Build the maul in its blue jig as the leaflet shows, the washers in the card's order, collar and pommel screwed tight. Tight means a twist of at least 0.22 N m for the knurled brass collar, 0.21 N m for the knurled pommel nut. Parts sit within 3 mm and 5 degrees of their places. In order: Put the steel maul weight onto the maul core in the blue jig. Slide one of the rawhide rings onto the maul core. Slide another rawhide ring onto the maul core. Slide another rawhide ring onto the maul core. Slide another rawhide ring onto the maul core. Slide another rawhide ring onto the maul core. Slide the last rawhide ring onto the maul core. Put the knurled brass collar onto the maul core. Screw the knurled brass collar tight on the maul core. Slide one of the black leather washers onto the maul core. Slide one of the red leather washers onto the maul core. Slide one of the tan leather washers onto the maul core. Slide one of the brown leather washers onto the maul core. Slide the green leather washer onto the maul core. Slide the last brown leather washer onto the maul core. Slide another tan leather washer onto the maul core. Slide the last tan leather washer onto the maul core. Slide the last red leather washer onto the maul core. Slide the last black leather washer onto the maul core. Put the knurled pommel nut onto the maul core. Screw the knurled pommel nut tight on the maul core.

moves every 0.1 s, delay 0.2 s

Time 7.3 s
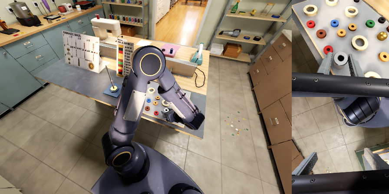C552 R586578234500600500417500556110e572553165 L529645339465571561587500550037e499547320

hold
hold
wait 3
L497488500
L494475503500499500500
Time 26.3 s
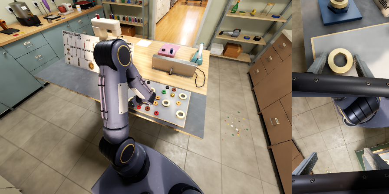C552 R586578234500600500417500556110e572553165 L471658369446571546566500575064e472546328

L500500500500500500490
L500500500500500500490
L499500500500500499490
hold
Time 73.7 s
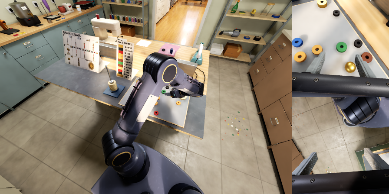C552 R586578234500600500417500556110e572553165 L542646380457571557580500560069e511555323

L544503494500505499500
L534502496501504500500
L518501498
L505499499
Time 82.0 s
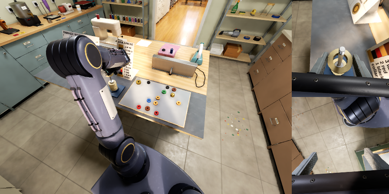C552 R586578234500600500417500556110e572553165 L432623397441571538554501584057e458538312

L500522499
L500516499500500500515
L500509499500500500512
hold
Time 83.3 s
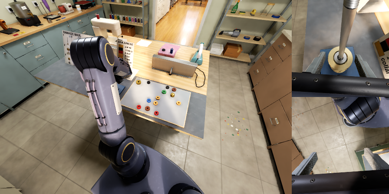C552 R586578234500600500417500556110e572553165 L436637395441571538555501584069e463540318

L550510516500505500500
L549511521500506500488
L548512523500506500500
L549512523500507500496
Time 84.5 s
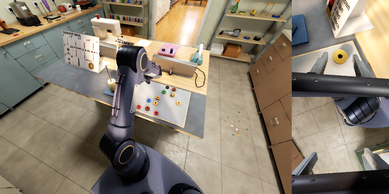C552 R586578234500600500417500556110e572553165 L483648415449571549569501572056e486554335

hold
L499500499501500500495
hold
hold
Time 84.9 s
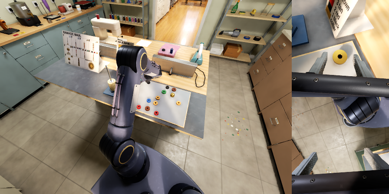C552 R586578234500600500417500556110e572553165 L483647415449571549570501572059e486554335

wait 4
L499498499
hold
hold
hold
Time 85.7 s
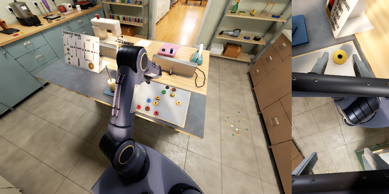C552 R586578234500600500417500556110e572553165 L483648415449571549570500572054e486554335

L495505503
L492511506
L491517508
L493518507500501499495
L495518504
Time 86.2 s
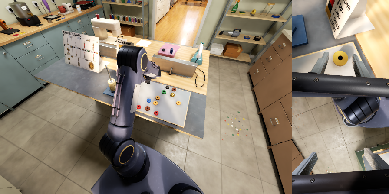C552 R586578234500600500417500556110e572553165 L482650416449571549569500572054e486555336

L497516501
L499509499500500500505
L499503499
hold
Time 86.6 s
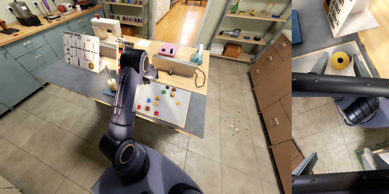C552 R586578234500600500417500556110e572553165 L480658418450571549570500571049e488559340

L500499499500500500460
L500499499500500500460
L500499500500500500460
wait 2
L499499499500500500490
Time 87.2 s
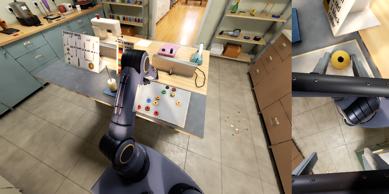C552 R586578234500600500417500556110e572553165 L480658418449571549570500572049e488560340

L499499499500500500490
L499499499500500500490
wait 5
L498487499
L496473498500499500500
L487460493500496500500
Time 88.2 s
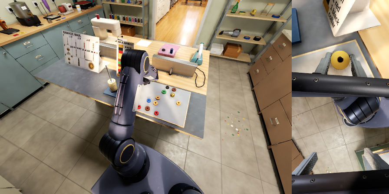C552 R586578234500600500417500556110e572553165 L480658418449571549570500571043e488560340

L477454489500492500500
L470452487501490500500
L467452486501489500500
L467453485500488500500
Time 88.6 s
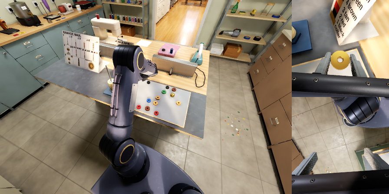C552 R586578234500600500417500556110e572553165 L475644416447571546566500575043e482552334

L467454485500488500500
L467454486500488500500
L467454486500489501500
L466452485500488501500
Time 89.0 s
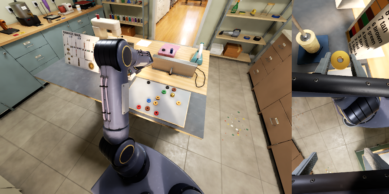C552 R586578234500600500417500556110e572553165 L462625410440571537553500585043e472544325

L466454485500488500500
L463460483500487500500
L459466482500486500500
L462480483500487501500
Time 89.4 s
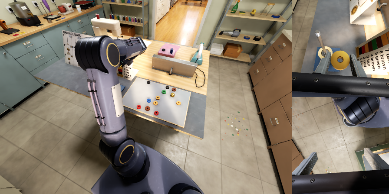C552 R586578234500600500417500556110e572553165 L448606404435571527538500592043e465539317

L469493486500489501500
L483500491
L493500496500497500500
L500499499
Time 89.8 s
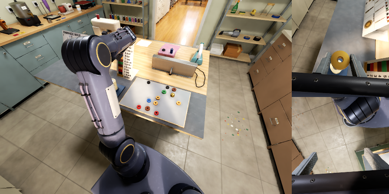C552 R586578234500600500417500556110e572553165 L434597398431571515521500598043e461538314

hold
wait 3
L501499499
hold
hold
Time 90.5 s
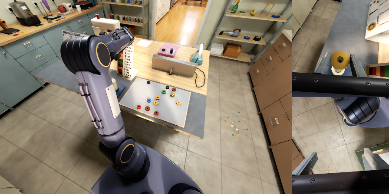C552 R586578234500600500417500556110e572553165 L432598397431571513519500598043e461538314

hold
L499500499
L499502499
L499506499
L499511499
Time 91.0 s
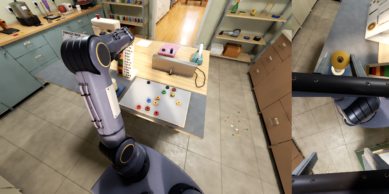C552 R586578234500600500417500556110e572553165 L432598397431571513519500598043e461538314

L499520499
L500529500
L500540499
L500546499
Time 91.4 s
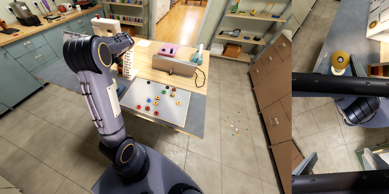C552 R586578234500600500417500556110e572553165 L432607397431571513519500598043e462539316

L500548499
L500545499
L500534499
L500522499500502500500
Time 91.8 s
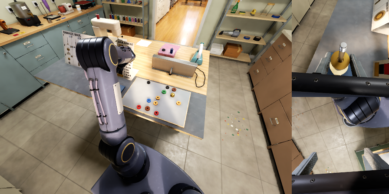C552 R586578234500600500417500556110e572553165 L431624397430571513519500598043e464542321

L500510499500508500500
L500503500500515500500
L500500500500519499500
L501500500500520499500
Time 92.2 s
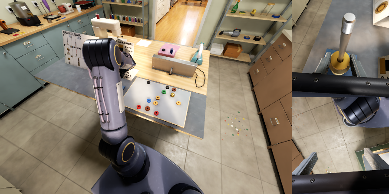C552 R586578234500600500417500556110e572553165 L431632397431570518526500597043e466544325

L501500500500519500500
L501500500500518500514
L500500500500511499506
L500500499
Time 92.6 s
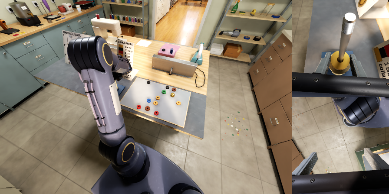C552 R586578234500600500417500556110e572553165 L432632397439570537552500586043e461540318

hold
L500499499500500500500
L500499500
hold
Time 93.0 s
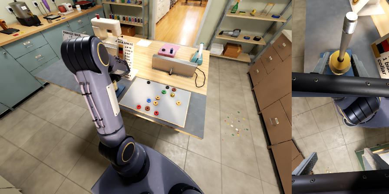C552 R586578234500600500417500556110e572553165 L432632397442571540557500582049e459539315

hold
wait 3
L500500498504499506500
L501500498508497512500
L502500498510496515500
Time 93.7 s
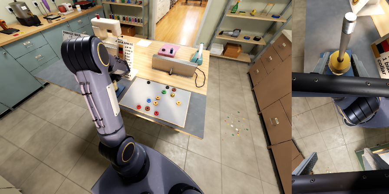C552 R586578234500600500417500556110e572553165 L432632398442571540557500582049e459539315

L501499499510496515500
L500499499510496516500
L500499499510496516500
L500500499510496516500
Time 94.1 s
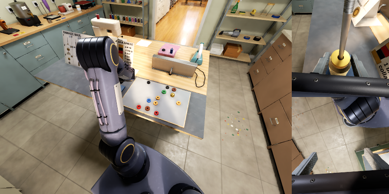C552 R586578234500600500417500556110e572553165 L432632397428553545553500585049e466541321

L500500499509496516500
L501500499509496516500
L500500498509496516503
L500500498509496517500
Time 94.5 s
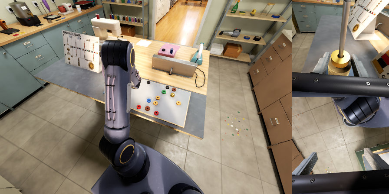C552 R586578234500600500417500556110e572553165 L433633397416529546548500588049e478548330

L500500499508496516500
L500500499505497510496
hold
hold
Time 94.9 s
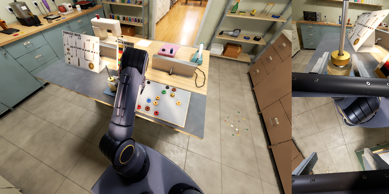C552 R586578234500600500417500556110e572553165 L433633397410504543544500590052e489559339

L499500499500500500506
hold
hold
L500499499
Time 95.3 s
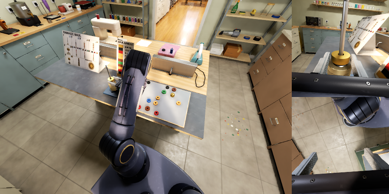C552 R586578234500600500417500556110e572553165 L433633397409500542542500591048e491561340

hold
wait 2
L500499501
L499499504
L490500507
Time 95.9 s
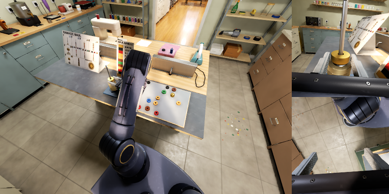C552 R586578234500600500417500556110e572553165 L433633397409500542542500591048e491561340

L480500511e488503506
L474500513
L474500512
L481499504
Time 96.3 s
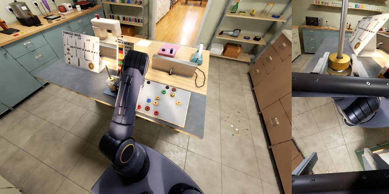C552 R586578234500600500417500556110e572553165 L427633401409500542542500591049e487562343

L491499495
L507499489
L520499487
L526500485
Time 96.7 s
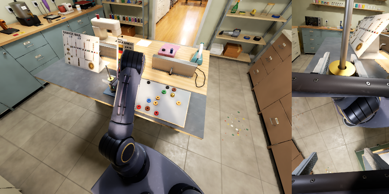C552 R586578234500600500417500556110e572553165 L422633401409500542542500591049e485563343

L525499487
L518500494
L508500503
L492499509
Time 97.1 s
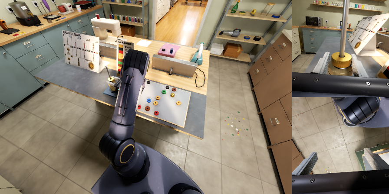C552 R586578234500600500417500556110e572553165 L432633396410500543543500590049e489561341

L480499512
L473499513
L473500512
L480500505
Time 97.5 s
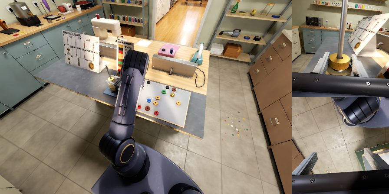C552 R586578234500600500417500556110e572553165 L427633401409500542542500591049e487562342

L491499495
L507499489
L520499486
L526500485
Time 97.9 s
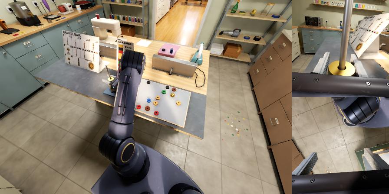C552 R586578234500600500417500556110e572553165 L422633401409500542542500591049e485563343

L525499486
L518499495
L508499504
L492500509
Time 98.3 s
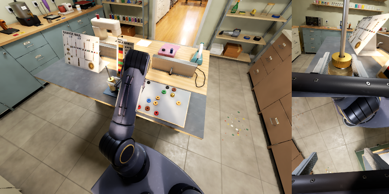C552 R586578234500600500417500556110e572553165 L432633396409500542542500591049e489561340

L479500511
L473500513
L473499512
L481499504e488500503
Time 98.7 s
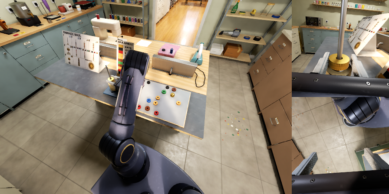C552 R586578234500600500417500556110e572553165 L428633400409500542542500591049e489562342

L491499496
L507500489
L520499487
L527499485
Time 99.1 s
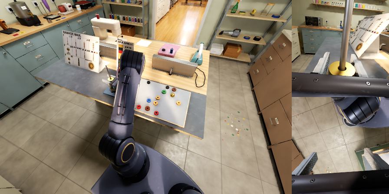C552 R586578234500600500417500556110e572553165 L422633401409500542542500591049e485562343

L526499486
L518499494
L507500503
L492500510
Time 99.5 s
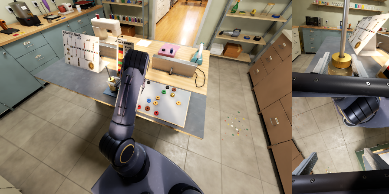C552 R586578234500600500417500556110e572553165 L432633396409500543543500591049e489561341

L479500512
L473499513
L473499512
L482499504
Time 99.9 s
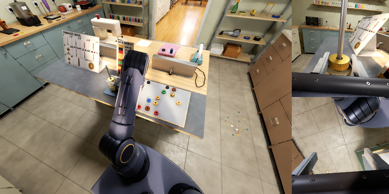C552 R586578234500600500417500556110e572553165 L428633400409500542542500591049e488562342

L492499495
L507499489
L519499487
L526500485
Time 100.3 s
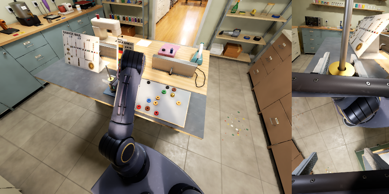C552 R586578234500600500417500556110e572553165 L422633401409500542542500591049e485563343

L525500486
L518500494
L508499503
L493499509
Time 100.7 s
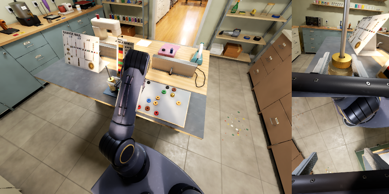C552 R586578234500600500417500556110e572553165 L432633396410500543543500590049e489561341

L480499512
L473499514
L473500512
L481500504
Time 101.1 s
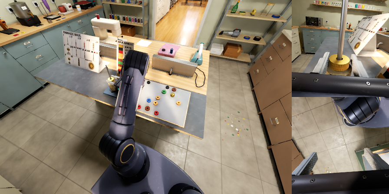C552 R586578234500600500417500556110e572553165 L427633401409500542542500591049e488562342

L491499496
L506499489
L519499486
L526500485e509495494
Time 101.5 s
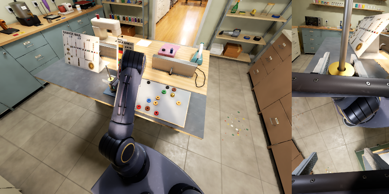C552 R586578234500600500417500556110e572553165 L422633401409500542542500591049e486563343

L525499486e508496495
L516499490
hold
hold
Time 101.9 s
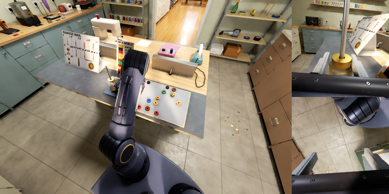C552 R586578234500600500417500556110e572553165 L432633396409500543543500591049e489561341

hold
L501500502
L501500507
L492499510
L480499512
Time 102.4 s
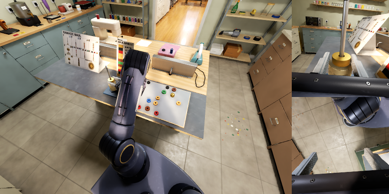C552 R586578234500600500417500556110e572553165 L433633396409500543543500591049e490561340

L473499513
L473500512
L481500504
L491499495
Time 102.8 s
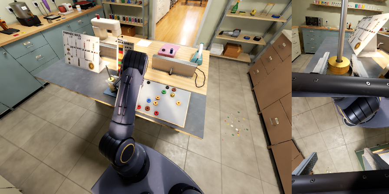C552 R586578234500600500417500556110e572553165 L427633401409500542542500591049e487563343

L507499489
L519499487
L526499485
L526499486
